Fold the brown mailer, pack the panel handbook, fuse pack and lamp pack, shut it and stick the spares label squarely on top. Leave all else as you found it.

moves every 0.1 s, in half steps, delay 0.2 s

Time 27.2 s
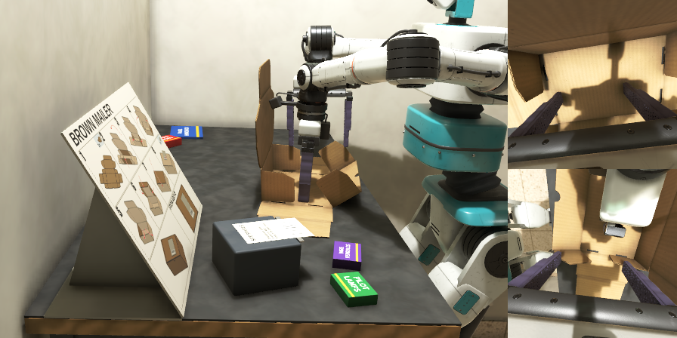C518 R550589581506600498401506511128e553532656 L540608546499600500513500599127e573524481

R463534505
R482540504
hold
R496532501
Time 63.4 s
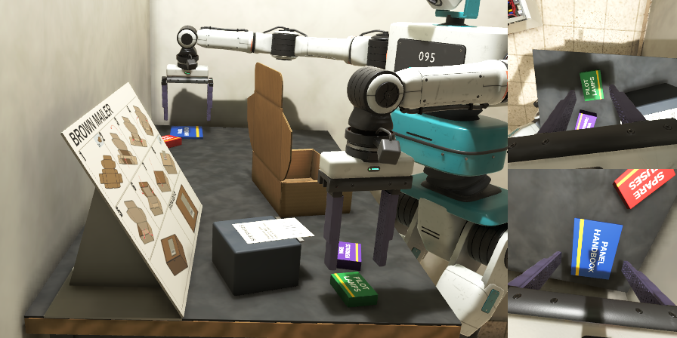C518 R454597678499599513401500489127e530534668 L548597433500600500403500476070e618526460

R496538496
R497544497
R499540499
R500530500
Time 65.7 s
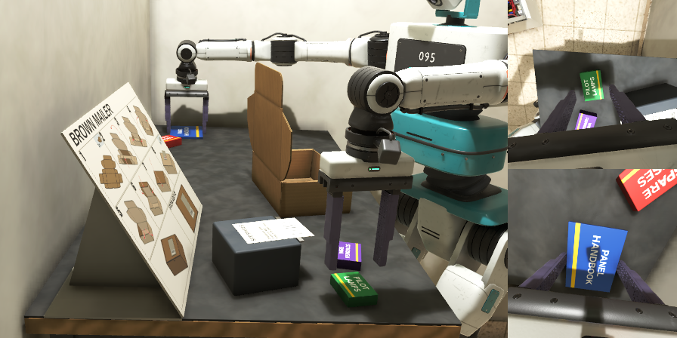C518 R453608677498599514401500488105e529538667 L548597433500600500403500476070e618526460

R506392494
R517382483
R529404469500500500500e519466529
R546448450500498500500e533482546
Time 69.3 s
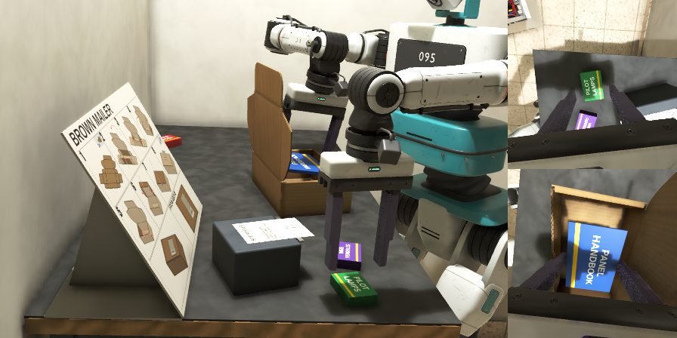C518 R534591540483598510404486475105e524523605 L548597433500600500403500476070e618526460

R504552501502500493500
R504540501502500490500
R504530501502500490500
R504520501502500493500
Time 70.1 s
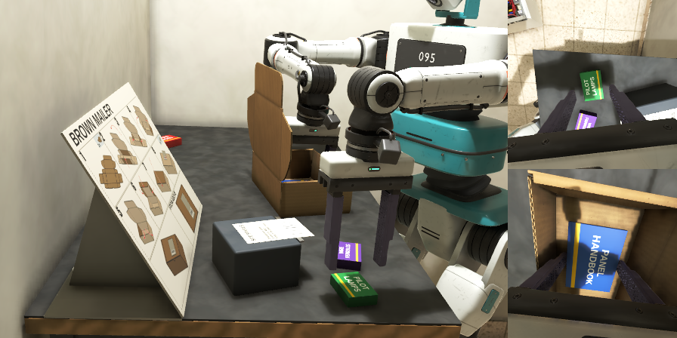C518 R535607540492599512403495475105e523533605 L548597433500600500403500476070e618526460

hold
hold
hold
hold
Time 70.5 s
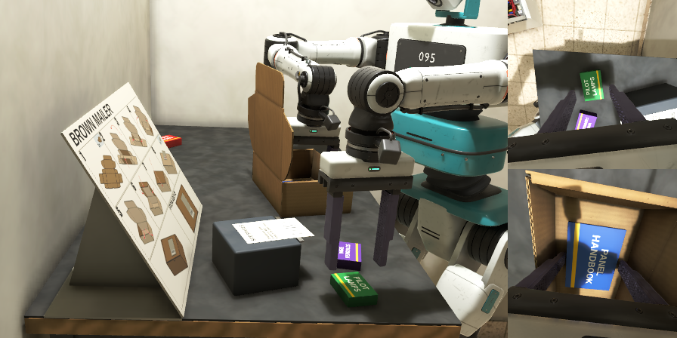C518 R535607540491599512403495474112e523533605 L548597433500600500403500476070e618526460

R496446499497500508500
R493392501496500515466e501434504
R500378520496504513500e500428520
R506400547496508504500e495444544
R500442583496514499500
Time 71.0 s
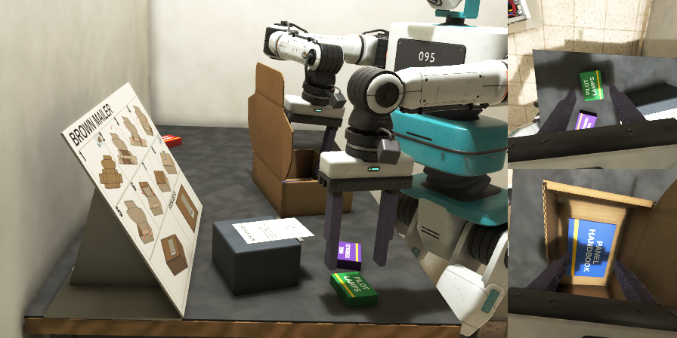C518 R534596540485598510404488474091e523527606 L548597433500600500403500476070e618526460

R493478613494518497500
R488498629494522497500
R487502630494524497500
R480502628494524497500
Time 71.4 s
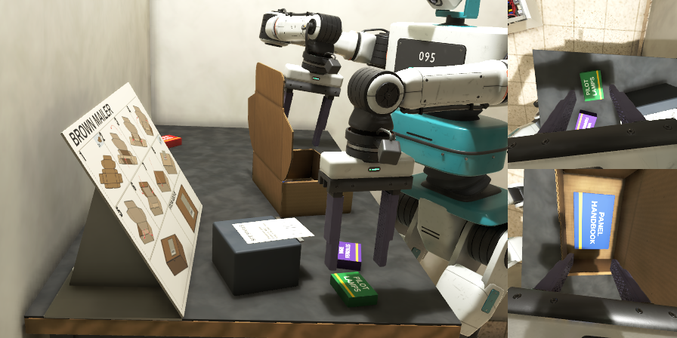C518 R534581560485599507402486486078e521520623 L548597433500600500403500476070e618526460

R464502624493524496500
R440502611493524496500e546514634
R419502595494524497500
R401500579494522497500
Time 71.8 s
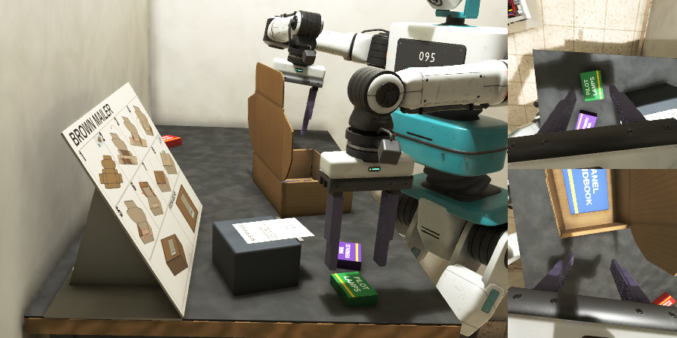C518 R527581586488599503401488504078e524524655 L548597433500600500403500476070e618526460

R391502569494522497500
R387502565494522497500
R386502563494522500500
R386500563494522500500
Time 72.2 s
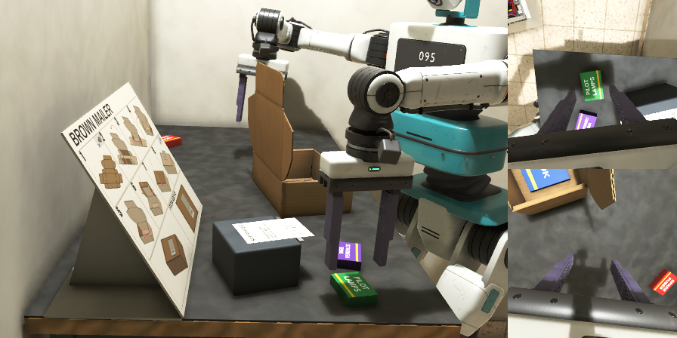C518 R506581603491600499403491522078e533527673 L548597433500600500403500476070e618526460

R386500563494522500500
R384502562493522501500
R384502562493522501500e486494480
R386500560493522498500e477490464
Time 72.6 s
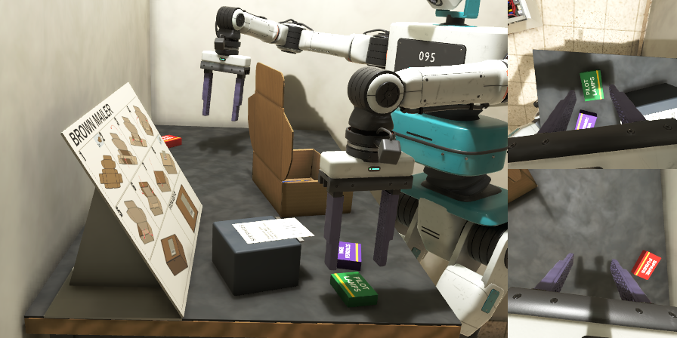C518 R484581615492600496407494536078e535529676 L548597433500600500403500476070e618526460

R387500559494522500500e470492451
R404506551496518501500e470498449
R422510540496514501500e471496444
R430512534497514503500
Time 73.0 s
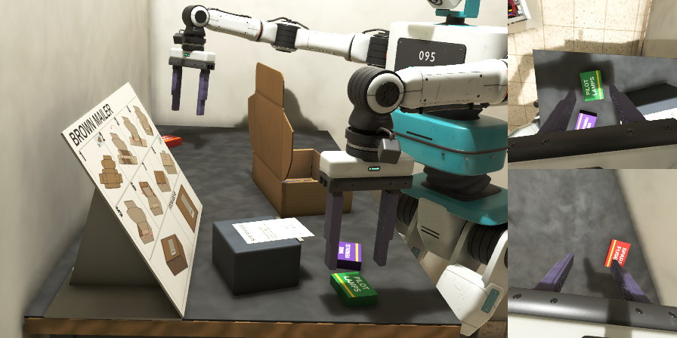C518 R457581630493599491415499552078e530527668 L548597433500600500403500476070e618526460

R443544527497512503500
R463588516
R480582508501504501500
R491538503
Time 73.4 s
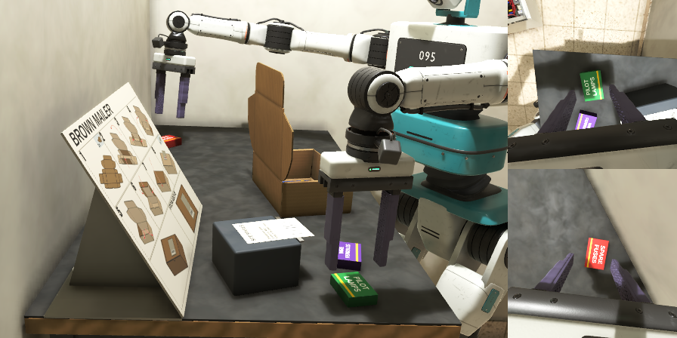C518 R445589637492599488420501559078e524528656 L548597433500600500403500476070e618526460

hold
hold
R496522496500498500490 L501522496500500500490
R494542494 L503542492
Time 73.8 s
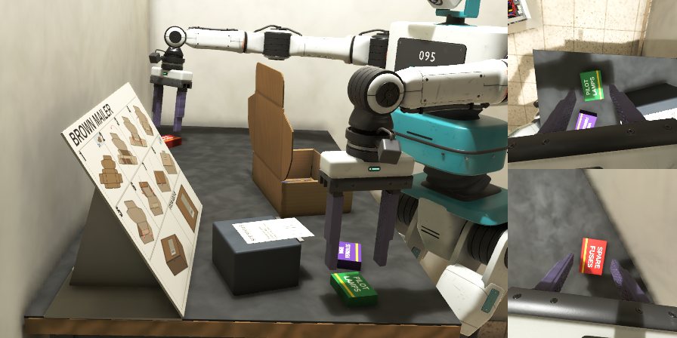C518 R443596638492599489420500560078e523532653 L548597433500600500403500476070e618526460

R496546496 L502548493
R499538499 L500538497
R500526500 L500526500
R499516499 L500516500
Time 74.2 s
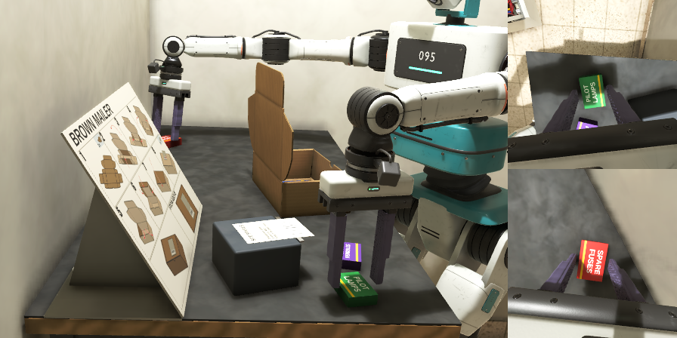C518 R442604637492599489420500560068e522535650 L548605432500600500403500476060e618529460

R500508500 L500508500
hold
hold
hold
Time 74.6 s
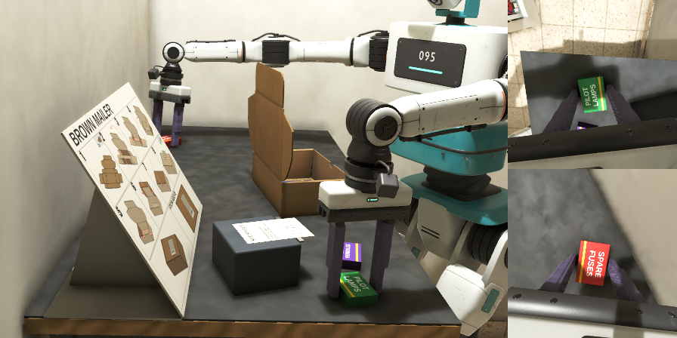C518 R442607637492599489420500560068e522537650 L548608432500600500403500476060e618531460

hold
hold
hold
L499500501
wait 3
R500500500500500500483 L501500501500498500483
hold
L501500499500500500500
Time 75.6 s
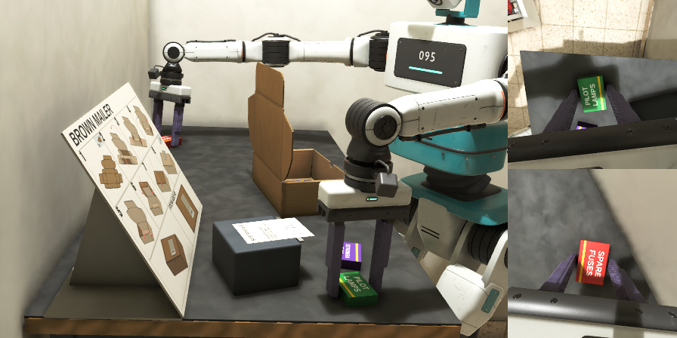C518 R442607637492599489420500560068e522537650 L548608432500600500403500476060e618531460

hold
L500500500
hold
hold
